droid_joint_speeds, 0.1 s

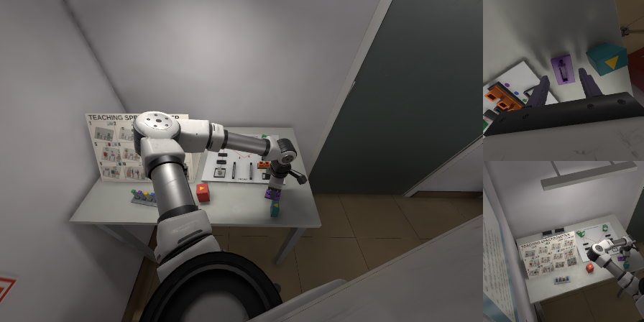R joints -13 101 109 116 88 68 28, 563 -287 45, -1 0 -100, -78 63 1, 57. Torso joints 685. Base. Head -20 48. Camera 244 -27 655, 63 -23 -74, -34 -94 0

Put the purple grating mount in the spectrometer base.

[0.06, -0.12, 0.16, -0.05, 0.16, -0.10, -0.05, 0.48, 0.000, 0.000, 0.000, 0.00, 0.00, 0.00]
